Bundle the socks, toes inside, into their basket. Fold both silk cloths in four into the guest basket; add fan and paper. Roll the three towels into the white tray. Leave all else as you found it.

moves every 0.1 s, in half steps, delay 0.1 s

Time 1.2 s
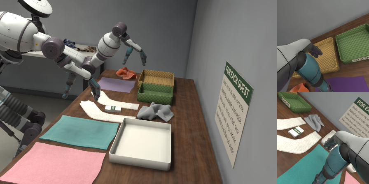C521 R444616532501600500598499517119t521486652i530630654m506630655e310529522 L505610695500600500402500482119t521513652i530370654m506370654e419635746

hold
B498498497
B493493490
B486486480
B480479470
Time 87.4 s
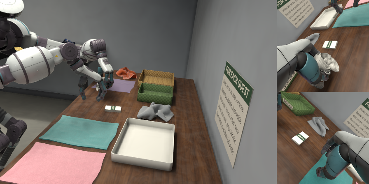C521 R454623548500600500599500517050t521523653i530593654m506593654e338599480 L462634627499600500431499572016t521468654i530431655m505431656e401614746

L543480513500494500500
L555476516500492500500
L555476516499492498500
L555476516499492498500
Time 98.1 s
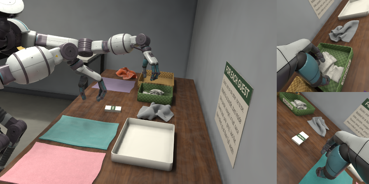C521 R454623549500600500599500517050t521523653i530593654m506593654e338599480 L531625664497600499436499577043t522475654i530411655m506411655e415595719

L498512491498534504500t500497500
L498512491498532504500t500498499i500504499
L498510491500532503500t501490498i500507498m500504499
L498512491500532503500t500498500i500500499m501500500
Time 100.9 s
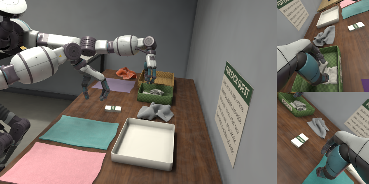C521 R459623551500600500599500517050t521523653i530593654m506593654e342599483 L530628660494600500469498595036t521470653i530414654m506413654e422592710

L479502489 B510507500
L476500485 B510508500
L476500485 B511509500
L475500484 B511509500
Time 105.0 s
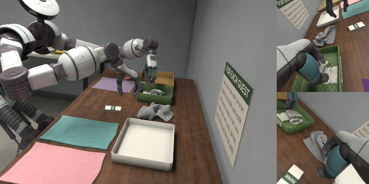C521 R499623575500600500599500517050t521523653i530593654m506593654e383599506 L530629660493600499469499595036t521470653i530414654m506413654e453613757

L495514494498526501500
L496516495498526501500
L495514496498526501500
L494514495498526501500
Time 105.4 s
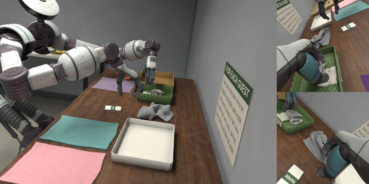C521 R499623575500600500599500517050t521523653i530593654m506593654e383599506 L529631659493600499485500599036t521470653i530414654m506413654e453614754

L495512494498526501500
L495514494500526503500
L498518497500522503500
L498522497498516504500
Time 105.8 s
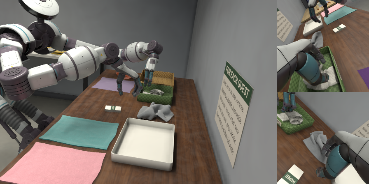C521 R499623575500600500599500517050t521523653i530593654m506593654e383599506 L528634658491600499505501600036t521470653i530414654m506413654e455615748

L499524498498512504500
L500524500497510502500
L500526500
L498526501500502500500
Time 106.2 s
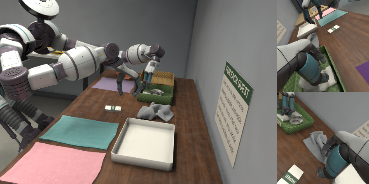C521 R499623575500600500599500517050t521523653i530593654m506593654e383599506 L528639658489599498514503599036t521470653i530414654m506413654e455617746

L497524500
L497522500
L500514500
hold
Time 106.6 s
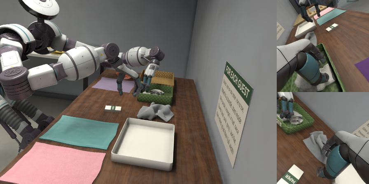C521 R499623575500600500599500517050t521523653i530593654m506593654e383599506 L527643658489599499514503599036t521470653i530414654m506413654e454619746

hold
hold
L500506500e501496504
L500514503
L501518504
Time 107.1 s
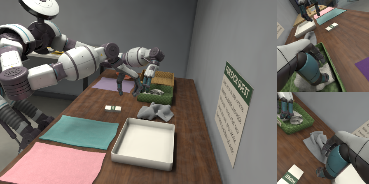C521 R499623575500600500599500517050t521523653i530593654m506593654e383599506 L528645658490599499514503599036t521470653i530414654m506413654e454619747

L501514504
L500508503
hold
hold
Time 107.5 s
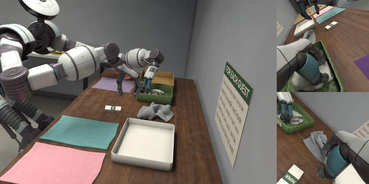C521 R499623575500600500599500517050t521523653i530593654m506593654e383599506 L528647659489599499514503599036t521470653i530414654m506413654e454620747

hold
hold
hold
L501502502
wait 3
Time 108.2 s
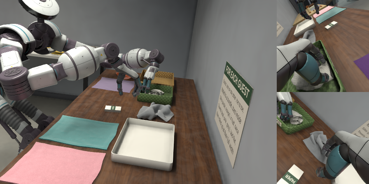C521 R499623575500600500599500517050t521523653i530593654m506593654e383599506 L528647659489599499514503599036t521470653i530414654m506413654e454620747

L500504500
L500508500
L500512500
L500510500
L500506500
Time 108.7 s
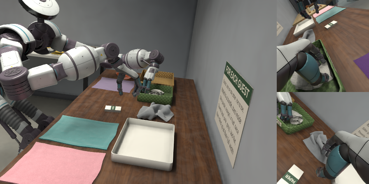C521 R499623575500600500599500517050t521523653i530593654m506593654e383599506 L528649659489599499514503599036t521470653i530414654m506413654e453621747

hold
hold
L500502500
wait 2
Lt500495500i500503500m500503500
Lt500494500i500505500m500504500
Lt500494500m500504500
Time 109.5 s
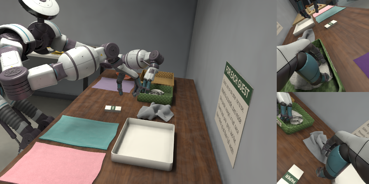C521 R499623575500600500599500517050t521523653i530593654m506593654e383599506 L528649659490599499514503599031t521467653i530416655m506416654e453621747

Lt500495500i500505500m500504500
L500502500t500495500i500505500m500504500
Li500505500m500504500
Lt500495500i500505500m500504500
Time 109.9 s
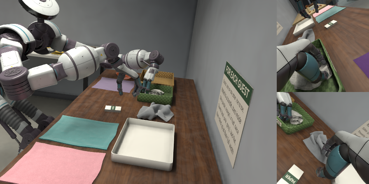C521 R499623575500600500599500517050t521523653i530593654m506593654e383599506 L528650659490599499514503599020t522462654i530422655m506420654e453621748

Lt500495500i500505500m500504500
Lt500495500i500505500m500504500
Lt500495500i500505500m500504500
Lt500495500i500505500m500504500
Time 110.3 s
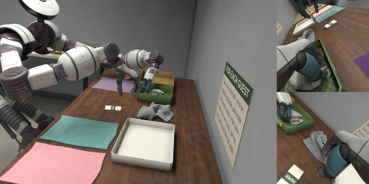C521 R499623575500600500599500517050t521523653i530593654m506593654e383599506 L528650659490599499514503599011t522457654i530427655m506424654e453621748

Lt500495500i500505500m500504500
Lt500494500i500506500m500504501
Lt500494499i500506499m500505500
Lt499494499i500507499m500505500
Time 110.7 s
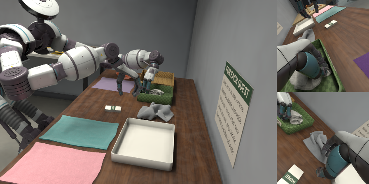C521 R499623575500600500599500517050t521523653i530593654m506593654e383599506 L528649659490599499514503599002t522453654i530432655m506429655e453621748

Lt499496499m500506500
Li500503499m500505500
Lt500496499m500506500
Lt500495499i499504499m500501500
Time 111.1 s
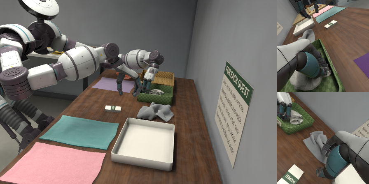C521 R499623575500600500599500517050t521523653i530593654m506593654e383599506 L527649659490599498514503599000t521453654i530433656m506435655e453621748

Lt501484494i499512496m500504497
Lt503472489i499520492m501507495
Lt504463484i498525489m501511494
hold
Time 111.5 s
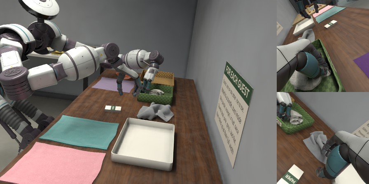C521 R499623575500600500599500517050t521523653i530593654m506593654e383599506 L528650659490599499514503599000t522451654i533435655m506436654e453621748

Lt504465485
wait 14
L502496499
L504488499
L506482498
L506480498
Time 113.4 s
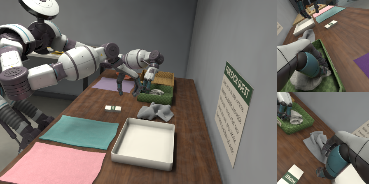C521 R499623575500600500599500517050t521523653i530593654m506593654e383599506 L528648659489599499514503599000t521451654i533435656m506436654e454620747

L506482498
L508482497
L511482494
L512480496
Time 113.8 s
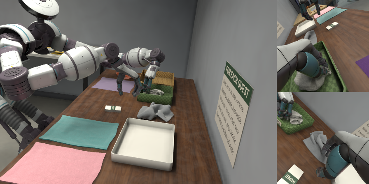C521 R499623575500600500599500517050t521523653i530593654m506593654e383599506 L529645659489599499514503599000t521451654i533435656m506436654e455618746

L512480496
L512482499
L513484497501504502500
L516486495502508503500
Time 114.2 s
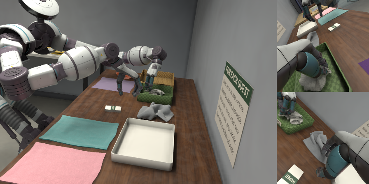C521 R499623575500600500599500517050t521523653i530593654m506593654e383599506 L532641658489599498514503599000t521451654i533435656m506436654e456615743

L518486491504508502500
L518488494504508502500
L518486494501508502500
L516488495501508502500
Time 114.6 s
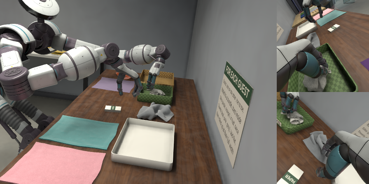C521 R499623575500600500599500517050t521523653i530593654m506593654e383599506 L536638657487599501520502598000t521451654i533435655m506436654e460609734

hold
L504496499503502500500
hold
hold
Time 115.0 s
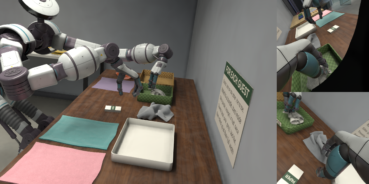C521 R499623575500600500599500517050t521523653i530593654m506593654e383599506 L537636656486599502523501597000t521451654i533435655m506436654e461606731

hold
L508498497499500498500
L514496495499502498500
L520496493499502496500
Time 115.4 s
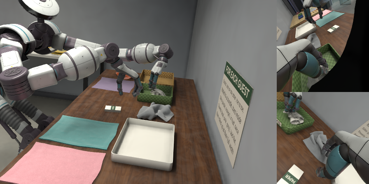C521 R499623575500600500599500517050t521523653i530593654m506593654e383599506 L538636656487599502523501597000t521451654i533435655m506436654e461606731

L520496493
L520496493499502496500
L517496492
L518500494499500496500
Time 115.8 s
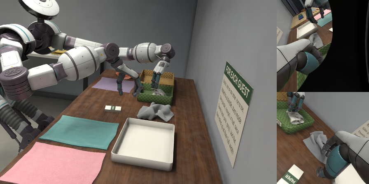C521 R499623575500600500599500517050t521523653i530593654m506593654e383599506 L543635654489599501525501597000t521451654i533435655m506436654e462602725

L518502494
L518504494500500497500
L517504492501502494500
L518504494
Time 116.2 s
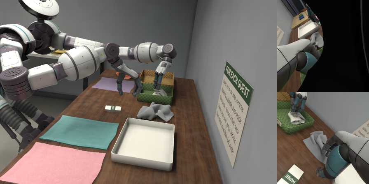C521 R499623575500600500599500517050t521523653i530593654m506593654e383599506 L546636653491600501525501597000t521451654i533435655m506436654e463600720

L518504494499500496500
L515508493
L514514495499500496500
L514514495501500494500
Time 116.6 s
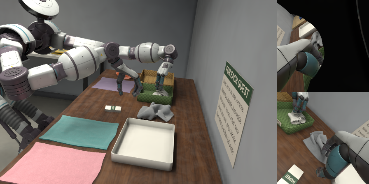C521 R499623575500600500599500517050t521523653i530593654m506593654e383599506 L550637651494600501525501597000t521451654i533435655m506436654e463598716

L512514493501500494500
hold
L503504498
hold
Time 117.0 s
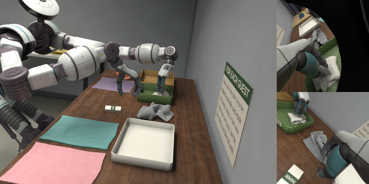C521 R499623575500600500599500517050t521523653i530593654m506593654e383599506 L551639650496600501525500597000t521451654i533435655m506436654e463597714

L501500502499500498500
hold
hold
L499500498
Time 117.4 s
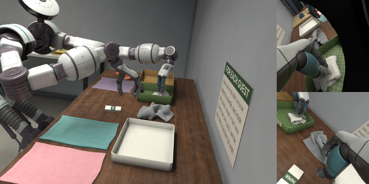C521 R499623575500600500599500517050t521523653i530593654m506593654e383599506 L552639651497600500525501597000t521451654i533435656m506436654e463598715

Lt504466485i496522490m501509495
Lt503479491i496512494m500501498
L500498500t501504498i498491499m500486500
Lt502522500i500480500m500476501
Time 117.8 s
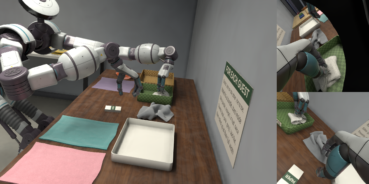C521 R499623575500600500599500517050t521523653i530593654m506593654e383599506 L551639651497600500525501597000t520450653i529433656m506435654e463598715

Lt502526500i500477499m500478500
Lt501523500i500480499m500484500
Lt500509500i500491499m500494500
Li500498500
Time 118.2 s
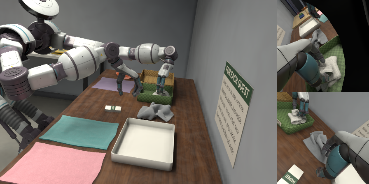C521 R499623575500600500599500517050t521523653i530593654m506593654e383599506 L551639651497600500525501597046t522475653i530409654m506410654e463598715

hold
Lt500499500
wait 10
L503492500
L503486500
L502480499
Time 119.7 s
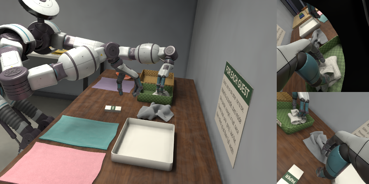C521 R499623575500600500599500517050t521523653i530593654m506593654e383599506 L552638651497600500525501597045t522475653i530410654m506409654e463597715

L500482500
L503480500
L503482500
L502482499
